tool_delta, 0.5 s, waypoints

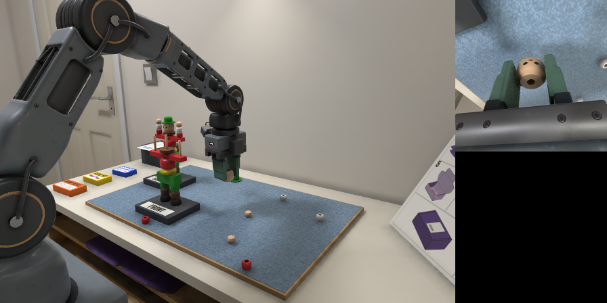R -8 272 788, 1 100 0, 72 -1 69, 33. Base. Camera 382, -1 26 96, 100 2 0

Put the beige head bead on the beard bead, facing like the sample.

R527472431500500434496 B500500500
